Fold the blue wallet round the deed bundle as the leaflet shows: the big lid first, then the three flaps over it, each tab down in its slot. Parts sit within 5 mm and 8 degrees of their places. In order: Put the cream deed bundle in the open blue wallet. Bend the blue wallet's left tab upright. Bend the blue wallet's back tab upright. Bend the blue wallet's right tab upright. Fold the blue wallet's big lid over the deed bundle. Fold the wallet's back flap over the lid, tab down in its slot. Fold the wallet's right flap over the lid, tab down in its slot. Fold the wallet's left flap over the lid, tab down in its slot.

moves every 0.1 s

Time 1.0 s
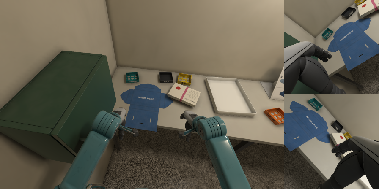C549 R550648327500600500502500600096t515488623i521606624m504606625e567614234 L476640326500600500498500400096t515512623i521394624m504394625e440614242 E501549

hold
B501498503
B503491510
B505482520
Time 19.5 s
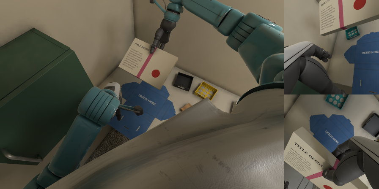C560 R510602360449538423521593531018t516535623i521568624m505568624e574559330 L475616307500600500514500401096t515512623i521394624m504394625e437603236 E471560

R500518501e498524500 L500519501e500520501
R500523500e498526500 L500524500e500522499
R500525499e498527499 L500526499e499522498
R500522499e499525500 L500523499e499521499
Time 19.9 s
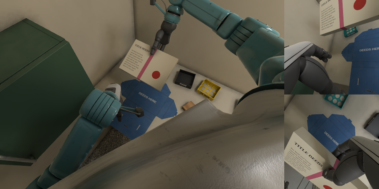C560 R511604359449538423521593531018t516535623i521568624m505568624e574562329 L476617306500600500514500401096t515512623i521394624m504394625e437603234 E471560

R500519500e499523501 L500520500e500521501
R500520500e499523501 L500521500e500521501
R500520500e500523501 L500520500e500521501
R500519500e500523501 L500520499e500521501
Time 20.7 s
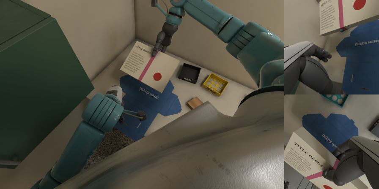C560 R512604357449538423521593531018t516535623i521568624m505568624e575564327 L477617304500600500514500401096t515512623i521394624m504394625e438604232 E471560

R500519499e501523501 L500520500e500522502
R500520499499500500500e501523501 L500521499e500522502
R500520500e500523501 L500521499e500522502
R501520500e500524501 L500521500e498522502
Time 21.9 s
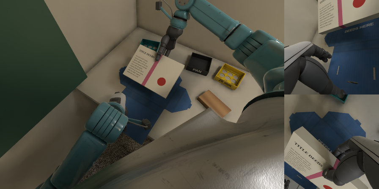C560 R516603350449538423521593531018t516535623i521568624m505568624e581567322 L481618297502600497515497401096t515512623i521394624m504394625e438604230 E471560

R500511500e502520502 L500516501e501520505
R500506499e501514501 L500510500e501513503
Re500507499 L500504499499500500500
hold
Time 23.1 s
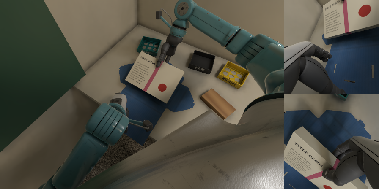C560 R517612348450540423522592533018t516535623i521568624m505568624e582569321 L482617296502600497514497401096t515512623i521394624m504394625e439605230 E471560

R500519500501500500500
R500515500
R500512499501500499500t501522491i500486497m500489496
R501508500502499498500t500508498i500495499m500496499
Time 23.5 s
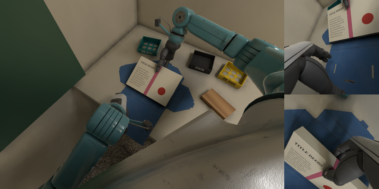C560 R517618348451542424524591535018t516535623i521568624m504568625e582571320 L482617296502600497514497401096t515512623i521394624m504394625e439605230 E471560

R501507501503499498500t500499500i500501500m500501500
R501508502505500497500t500499500m500501500
R501510502506500496500t500500499m500499500
R501510502506500496500t500499500m500499500
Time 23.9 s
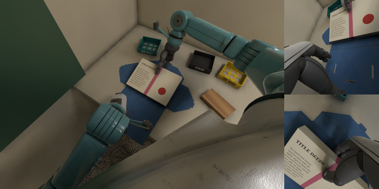C560 R518622349454550427527586542022t516534623i521571625m504571625e582572319 L482617296502600497514497401096t515512623i521394624m504394625e439605230 E471560

R501511502506500496500t500496500i500502500m500502499
R501512501506501496500t500486501i500507500m500506499
R501510501507501496500t500489501m500504499
R502505503510500494500t500488501i500510501m500508500
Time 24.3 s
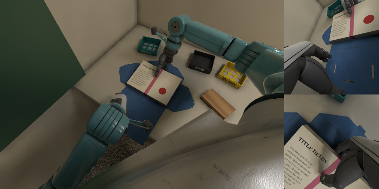C560 R518627350457560433533580550038t516522624i521578625m504573624e583573319 L482617296502600497514497401096t515512623i521394624m504394625e439605230 E471560

R504502505513500491500t499494500i500508500m500510500
R505501506515500489500t500493500i500507500m500515500
R505501505516500489500t500496500m500513500
R504502504516500489500t500494500i500510500m500514500
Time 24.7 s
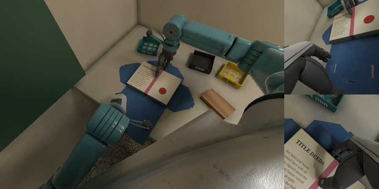C560 R520628353467579449544561566053t515515624i521582625m504584624e585571318 L482617296502600497514497401096t515512623i521394624m504394625e439605230 E471560

R502502502515500490500i500511500m500511500
R501502502514500491500t500495500i500514500m500511500
R502502502512501492500t500495500i500513499m500509500
R503497502511501492500i500512499
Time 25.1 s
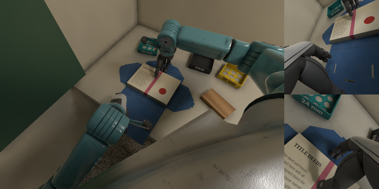C560 R520628354478591466551540576070t515509624i521593625m504596624e584572319 L482617296502600497514497401096t515512623i521394624m504394625e439605230 E471560

R503490502510500492500t500498500m500502501
R501476502507500495500i500498500m500494501
R500464501i500492501m500490501
R501458500i500490501m500490500e501483509
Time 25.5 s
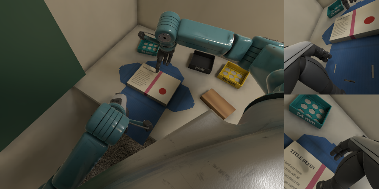C560 R521616355484595474553531579068t515508624i521593625m504590625e584569320 L482617296502600497514497401096t515512623i521394624m504394625e439605230 E471560

R501460500i500492500e501480510
R500475500i500494500e499486507
R500491500
hold
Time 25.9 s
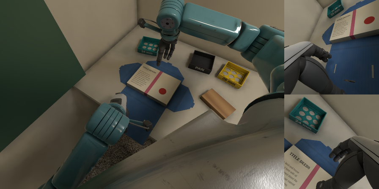C560 R521607355484595474553531579062t515508624i521585625m504586625e584564323 L482617296502600497514497401096t515512623i521394624m504394625e439605230 E471560

hold
hold
Li499500500m500507500
Li497500500m500533494
Li495500500m501555473
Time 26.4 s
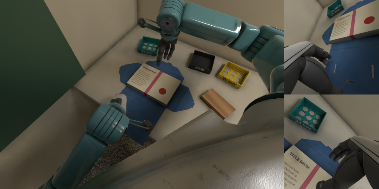C560 R521607355484595474553531579062t515508624i521585625m504586625e584564323 L482617296502600497514497401092t515512623i519394624m504416623e439605230 E471560

Li495500500m502551457
Lm502528461
hold
Lm500503491
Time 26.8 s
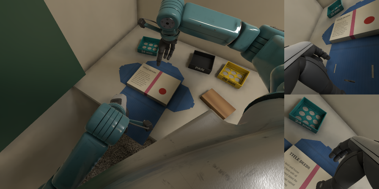C560 R521607355484595474553531579062t515508624i521585625m504586625e584564323 L482617296502600497514497401071t515512623i515395624m506456579e439605230 E471560

Lm500500494
hold
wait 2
Ri500501500m500499500
Rt500496501i499506501m500488496
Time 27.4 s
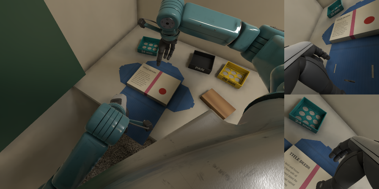C560 R521607355484595474553531579062t515508624i521585625m504586625e584564323 L482617296502600497514497401072t515512623i515395624m506456574e439605230 E471560

Rt500489501i497513501m500470483
Rt500483499i495514499m501463465
Rt500484498i495513497m502474459
Rm502487472
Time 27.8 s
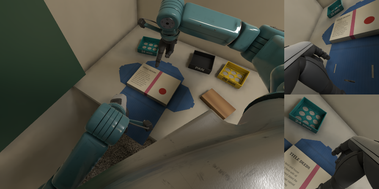C560 R521607355484595474553531579067t515492624i516601625m505547591e584564323 L482617296502600497514497401072t515512623i515395624m506456574e439605230 E471560

Rm501496488
Ri500501500m500498493
Rm500500495
hold
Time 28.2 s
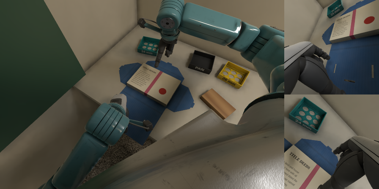C560 R521607355484595474553531579072t515487623i515605624m506543576e584564323 L482617296502600497514497401072t515512623i515395624m506456574e439605230 E471560

hold
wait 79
R499500500t500501500i500499500 Li500502501
R494499501502500499500t500506501i500494501e494497504 L500502502500502500500t500494502i500511502
R488498503503500498500t500511501i500489501e488495508 L500504504501504500500t500489501i500517499
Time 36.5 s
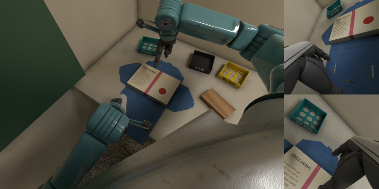C560 R520607355485596475553529580064t515491624i515598626m506544575e583563324 L481618297502600497512497401065t515509624i515402626m506456574e438605230 E471560

R483500505504500497500t500514501i500490500e482499509 L499505505501504500500t500489501i500514497
R479504506504500497500t500513496i500494498e478504508 L498506506501504500500t500490499i500510490
R475506506504500498500t500512489i500492490e475501509 L498506507501504500500t500491496i501510484
R473508507505500498500t501513483i501489483e473499509 L498507507501504500500t500489489i501511486
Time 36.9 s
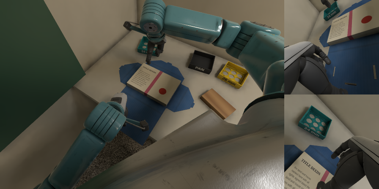C560 R510609358489598481554522581040t515509618i515584620m506544575e574563327 L481620299501600498506498400041t516495622i516420612m506456574e436605230 E471560

R472510508505500498500t501509486i501490484 L499508508502504500500t500488483i501510492
R471511508504500498500t500507493i500493492 L499509508502504500500t500490486i501510498
R471512508504500498500t500506497i500497502m500500498 L499509508501504500500t501489492i501505500
R471513508505500498500t500501499i500500499m500500499 L498509508501504500500t501489497i500505500
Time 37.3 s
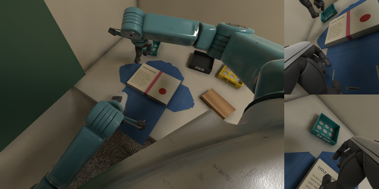C560 R498614362492599487555515582026t516519607i516576611m506544574e560565330 L481624303501600500500500400022t516480607i517430607m506456574e434605230 E471560

R471513508505500497500t500502499i500499498 L498510508501504500500t501489499i500504500
R472514507505500497500m500500501 L498510508501504500500t500498499i501505499m500500499
R473515507504500498500i500498499 L499509508502504500500t500504500i500502500m500501500
R473516507504500499500t500507499i501491498m500500499 L499509507502504500500t500501500m500500501
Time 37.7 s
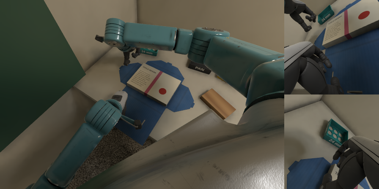C560 R486620366496600493556508583024t516520606i516574607m506544574e546568329 L480628307501600502494502400016t517477606i517434607m506457574e432604230 E471560

R475516507504500498500t500501500i500498500m500499500 L499509506501503500500t501497501m500500501
R477515506505500498500t501503499i501496499m500500499 L499509505501503500500t501496500
R480515506504500498500t500497501i499503501m500500501 L499508505501503500500t500497499i500504499m500500499
R482515505504500499500 L499508504501503500500t501491496i502510496m500500497
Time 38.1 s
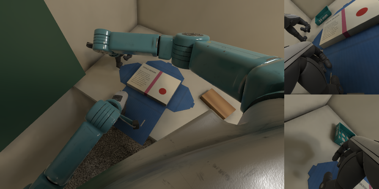C560 R477627369500600499556501583020t516522606i517571607m506543574e533569326 L479632309501600503490503401011t517472606i518436607m506457574e431604230 E471560

R485515504503500499500 L499507503t500499500i500502500m500500499
R488515503503500499500t500499500 L500507502500502500500i499496501m500500501
R492514502503500499500i500501500 L501507502501502500500
R496514501502500499500 L500507501501502500500
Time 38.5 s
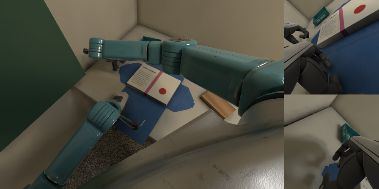C560 R472633370502600503556497583023t516521606i516573608m506543574e525571322 L479635310501600504487505401011t517471606i517435607m506457574e430604229 E471560

R498512500 L500508500
R499510500 L500508500
R500508500 L500506500
R500506500 L499505500
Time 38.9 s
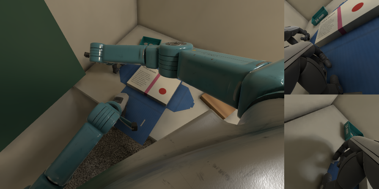C560 R472637370502600503556496583023t516521606i516574608m506543574e522572321 L480637310501600505486505401011t517471605i517434607m506457574e430604229 E471560

R500504500 L499505501
hold
Lt501501502
Rt501499501
Li500500501
hold
R501503501t501502501i500497500 Lt501501502
Rt501504501i500495500 Lt501501503
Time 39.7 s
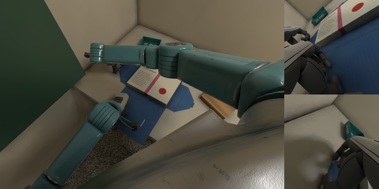C560 R471638370501600503556497583022t516521606i517572608m506543574e522572321 L479637310501600505486505401011t517472606i518434608m506457574e430604229 E471560

hold
Ri501495500
Rt501503500i501495500 L499506500
Ri501495500
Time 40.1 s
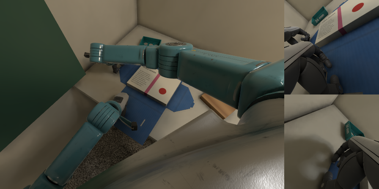C560 R471638370501600503556497583015t516524606i518566608m506543574e522572321 L479637311501600505486505401011t517472606i517434608m506457574e430604229 E471560

Rt501503500i500495500
Rt501503501i499500500
Rt501504501i500501500
Rt500499501i500499500 Lt502501502
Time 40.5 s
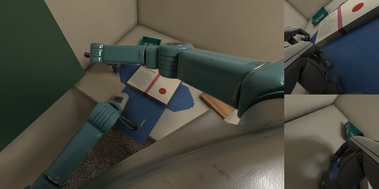C560 R471638370501600503556496583012t517527606i518565608m506543574e522572321 L479637310501600505486505401011t517472606i517434608m506457574e430604229 E471560

Rt500501500i500496499m500500499
Rt501503499i501494498m500500497
Li500500499
R501502500t501504499i501494498m500500497
Rm500500497
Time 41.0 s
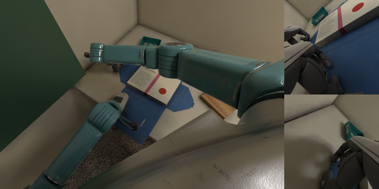C560 R471637370501600503556496583012t517527606i518565608m506544571e522572321 L479637310501600505486505401011t517472606i518434607m506457574e430604229 E471560

R501501500m500500497
Lt501501503
R501500501i501493497m500500497
R501499501501500500500e503497503
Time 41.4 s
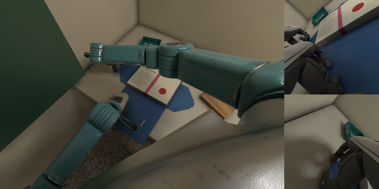C560 R472637370502600503556496583011t518528607i518565608m506544568e522572320 L479637310501600504486505401011t518472606i518434607m506457574e430604229 E471560

R502497500504500505500e515500507
R503494500507499511500t499502499i500495498m500500497
R504488499509499514500t499501499m500501498
R505482497510500515500t499502499i501495498
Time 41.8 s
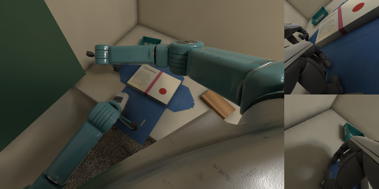C560 R472634370488599513555496583012t518528607i517564609m506544565e532573324 L479637310501600504486505401011t517472607i518434607m506457574e430604229 E471560

R508478495510500516500t499503498
R510478494510499516500i501494497m500500499 Lt501500502
R511482494510499515500t500503498
R508487495509500514500t501503499i501496499m500500499e529501500
